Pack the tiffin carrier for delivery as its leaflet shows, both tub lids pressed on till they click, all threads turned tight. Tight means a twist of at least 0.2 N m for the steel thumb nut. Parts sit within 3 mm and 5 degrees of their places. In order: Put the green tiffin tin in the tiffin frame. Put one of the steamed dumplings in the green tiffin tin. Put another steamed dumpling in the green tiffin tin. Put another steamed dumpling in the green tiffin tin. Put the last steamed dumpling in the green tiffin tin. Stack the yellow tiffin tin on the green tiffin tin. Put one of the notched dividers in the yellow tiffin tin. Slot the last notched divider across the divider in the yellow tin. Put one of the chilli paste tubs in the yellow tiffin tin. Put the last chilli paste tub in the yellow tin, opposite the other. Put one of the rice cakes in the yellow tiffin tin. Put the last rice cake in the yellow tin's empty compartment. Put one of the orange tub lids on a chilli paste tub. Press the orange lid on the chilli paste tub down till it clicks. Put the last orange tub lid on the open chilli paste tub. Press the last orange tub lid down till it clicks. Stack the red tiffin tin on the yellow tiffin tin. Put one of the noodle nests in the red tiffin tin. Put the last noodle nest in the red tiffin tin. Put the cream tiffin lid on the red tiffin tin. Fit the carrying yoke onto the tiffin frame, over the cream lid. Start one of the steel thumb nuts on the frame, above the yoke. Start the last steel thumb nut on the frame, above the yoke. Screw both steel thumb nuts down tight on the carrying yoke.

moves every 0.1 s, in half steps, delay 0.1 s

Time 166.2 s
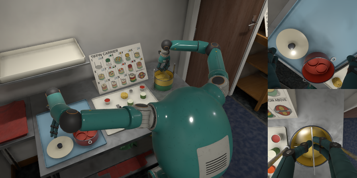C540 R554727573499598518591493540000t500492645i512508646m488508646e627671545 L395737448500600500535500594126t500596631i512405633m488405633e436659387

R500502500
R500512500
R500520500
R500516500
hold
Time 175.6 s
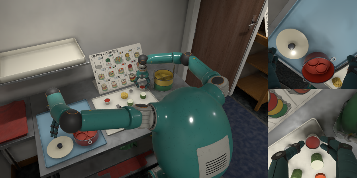C540 R514752555500600500600500491041t500471645i512529646m488529646e588687543 L395737448500600500535500594126t500596631i512405633m488405633e436660387

Rt500499501m500501501
Rt500502500i500499500m500499500
Rt500506498i500498499m500496499
Rt500504498i500499499m500498499
Rt500504499i500497499m500497499
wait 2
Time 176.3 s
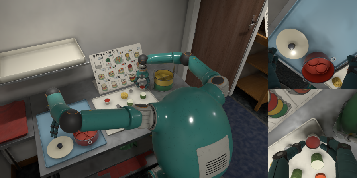C540 R514752555500600500600500491037t500473645i512527646m488528646e588687543 L395737448500600500535500594126t500596631i512405633m488405633e436660387

R499482504
R499462510500502500500t500505499
R498452531500508500500
R500448551500512500500i500496500m500496500
R510432565500516500500
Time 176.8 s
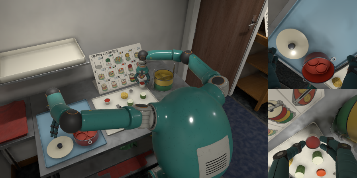C540 R514744560500600500599500487037t500473645i512527646m488527646e587684543 L395737448500600500535500594126t500596631i512405633m488405633e436660387

R525420570501520498500
R552418558501520498500i500496499
R576428539500520500500
R595444524500522500500e592462517
R607462514500522500500
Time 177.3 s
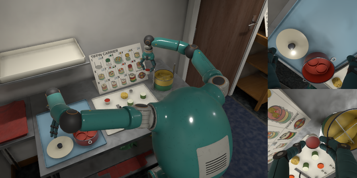C540 R528723574500600500595500469037t500473645i512527647m488527647e594674544 L395737448500600500535500594126t500596631i512405633m488405633e436660387

R611492511500522500500t500506499i500496499m500496499
R608518512499524497500
R591530512499522497500
R566536512500518500500
R537536509500512500500
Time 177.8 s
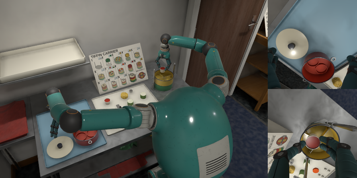C540 R556725577500600500586500449036t500473646i512527647m488527647e622671546 L395737448500600500535500594126t500596631i512405633m488405633e436660387

R516530503
R504518501
hold
hold
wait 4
R501512498
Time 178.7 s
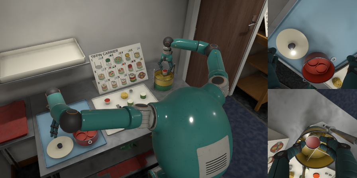C540 R559730578500600500584500446036t500473646i512526647m488527647e627674545 L395737448500600500535500594126t500596631i512405633m488405633e436660387

R501524498
R501528498
R501522498
R501514498
Rt500504499i500497499m500497499
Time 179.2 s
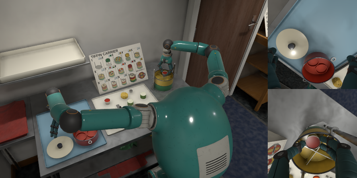C540 R559735577500600500584500446036t500473646i512526647m488527647e627676546 L395737448500600500535500594126t500596631i512405633m488405633e436660387

Rt500501500i500499500m500499500
Rt500499500i500501500m500501500
Rt500498500i500502500m500502500
Rt500498500i500503500m500503500
Rt500498500i500502500m500502500
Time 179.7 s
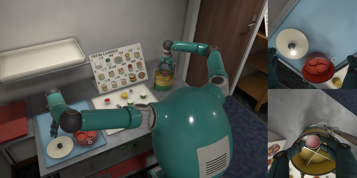C540 R560736577500600500584500446038t500472646i512527647m488528647e627677546 L395737448500600500535500594126t500596631i512405633m488405633e436660387

hold
hold
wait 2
R499478502
R500458500t500499500
R499460485500496500500
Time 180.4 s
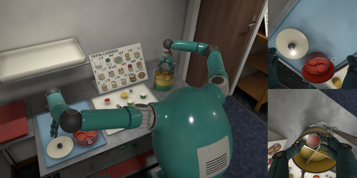C540 R559733578500600500584500446042t500470646i512529647m488530647e627676546 L395737448500600500535500594126t500596631i512405633m488405633e436660387

R498470468498490499500t500498500i500502500m500501500
R496468444498482499500
R495462422500476500500t500498500i500503500m500502500
R496454408500470500500t500498500m500502500e518470491
R496450401500468500500t500497500i500503500m500503500e507466492
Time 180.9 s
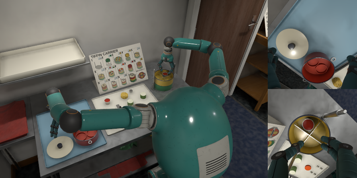C540 R558724566500600500591500458045t500468646i512531647m488531647e630671544 L395737448500600500535500594126t500596631i512405633m488405633e436660387

R494452401498466499500i500502500
R496452401498466499500t500497500i500503500m500503500
R498450402498466499500i500502500
R498450402498466499500t500497500i500503500m500503500
R496450401498466499500
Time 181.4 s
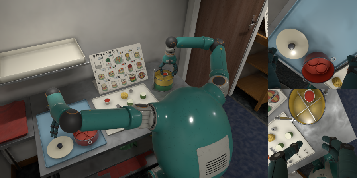C540 R557709535500600501600500492053t500464646i512535647m488534647e630663543 L395737448500600500535500594126t500596631i512405633m488405633e436660387

R496452401496466499500t500497500i500503500m500503500e472466495
R496454406496468499500t500498500e467464493
R497458416498472499500m500502500e465466492
R497468435498478499500
R499478455498484499500
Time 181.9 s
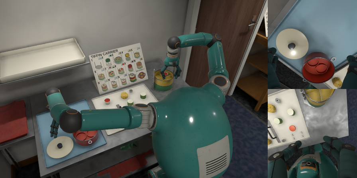C540 R555696510500600501598500521059t500461646i512537647m488537647e622654541 L395736448500600500535500594126t500596631i512405633m488405633e436659387

R499492478
hold
hold
R500500500
B500501501
B500503511
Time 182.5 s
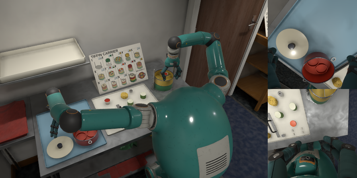C540 R555695506501600500597499526059t500461646i512538647m488538647e619652540 L395737448500600500535500594126t500596631i512405633m488405633e436659387

B501508527
B502513544
B502517556
B501519560
B501517556
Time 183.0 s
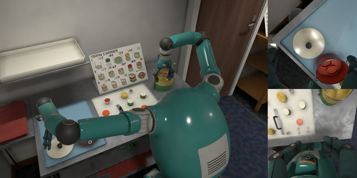C540 R540695502501600500593500538059t500461646i512538647m488538647e599652544 L388737425500600500523500597126t500596631i512405633m488405633e436659369

B501514547
B501509531
B501504513
hold
hold
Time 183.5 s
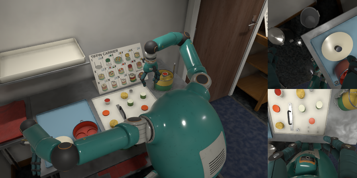C540 R522695494501600500586499551059t500461646i512538647m488538647e575652545 L384737395500600501508499600126t500596631i512405633m488405633e440659348

hold
hold
hold
hold
hold
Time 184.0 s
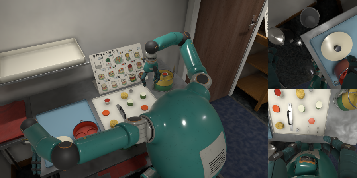C540 R523695495501600500586499551059t500461646i512538647m488538647e575652545 L384737396500600500509500600126t500596631i512405633m488405633e440659348

R474518508500496500500
R446536515500490500500
R423550522500488500500
R411558524499486502500
R406564527499484502500
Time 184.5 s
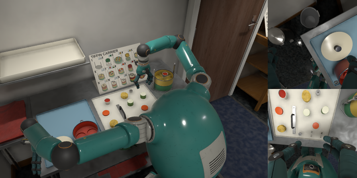C540 R510703499501600500582499557059t500461646i512538647m488538647e568657545 L384737396500600500509500600126t500596631i512405633m488405633e440659348

R404564526501484503500t500499500i500501500m500501500
R404562526501484503500e443536482
R404562526501484503500e444534479
R404562528501484503500e441536474
R404564528501484503500
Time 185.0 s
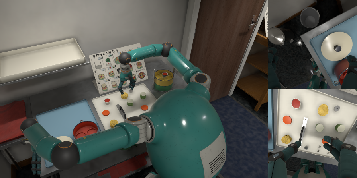C540 R484721507501600500573499569060t500461646i512538647m488538647e551668541 L384737396500600500509500600126t500596631i512405633m488405633e440659348

R404562528501484504500
R406564527501484503500
R409560526501484503500
R414554523501486503500
R432542519501490504500
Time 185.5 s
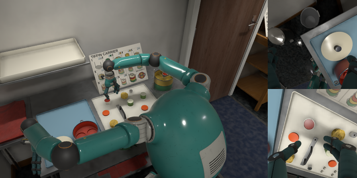C540 R459738515501600500562499579060t500461646i512538647m488538647e533679530 L384737396500600500509500600126t500596631i512405633m488405633e440659348

R453528513501492503500
R476514509501496503500
hold
hold
hold
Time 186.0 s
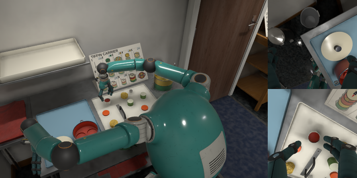C540 R450743518500600500558500582060t500461646i512538647m488538647e525683520 L384737396500600500509500600126t500596631i512405633m488405633e440659348

hold
R499510502t500503500i500498500m500498500
R500522506t500505500i500496500m500496500
R502528507t500501500i500499500m500499500
R501530504t500504499i500496499m500496499
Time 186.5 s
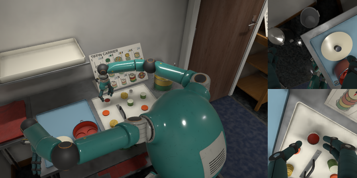C540 R450746519500600500558500582055t500464646i512536647m488536647e525685520 L384737396500600500509500600126t500596631i512405633m488405633e440659348

R499528502t500502500i500497500m500497500
R500524500t500503500i500498500m500498500
R502514501t500501500i500499500m500498500
Rt500503500i500498500m500498500
Rt500500501i500499500m500499500
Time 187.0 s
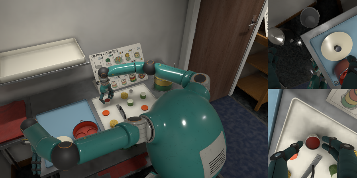C540 R450752519500600500558500582050t500466645i512534646m488533646e525688520 L384737396500600500509500600126t500596631i512405633m488405633e440659348

Rt500504500i500496500m500496500
Rt500505500i500489500m500489500
Rt500506499
Rt500505500i500495500m500495500
Rt500502500i500501500m500499500
Rt500505499i500499499m500498499
Rt500506498i500496499m500496499
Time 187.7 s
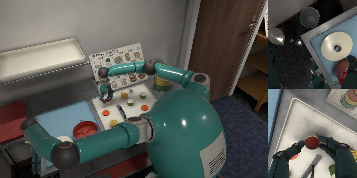C540 R450752519500600500558500582037t500471646i512525646m488526647e525688520 L384737396500600500509500600126t500596631i512405633m488405633e440659348

Rt500507498m500495499
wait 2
R502482501500498500500i500496499
R510466501500496500500m500494499
R534462505500486500500
R560466510500476500500
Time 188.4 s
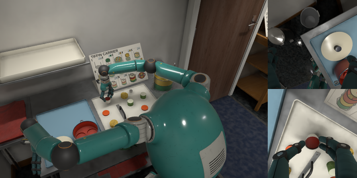C540 R452747519500600500555500583036t500472645i512525646m488526647e526686522 L384737396500600500509500600126t500596631i512405633m488405633e440659348

R583460516500468500500
R601454520498460499500
R611452521498456499500
R611454521498456499500
R610454523499458497500
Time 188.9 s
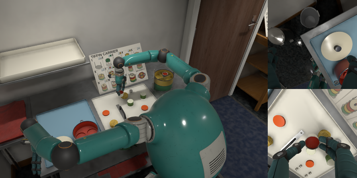C540 R478735524499600501524500597036t500472645i512525646m488526647e548679541 L384737396500600500509500600126t500596631i512405633m488405633e440659348

R612454526499458497500
R610456525499458497500
R611460528499458497500
R610462529498460499500e609476514
R610462531500460500500e614474505
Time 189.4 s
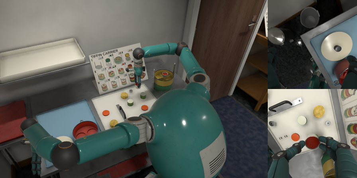C540 R505724529499600500488500599036t500472645i512525646m488526647e577673551 L384737396500600500509500600126t500596631i512405633m488405633e440659348

R609464533501458498500e618474496
R612468538499456497500
R610474544498454499500
R605486551499452497500
R589502560501448498500
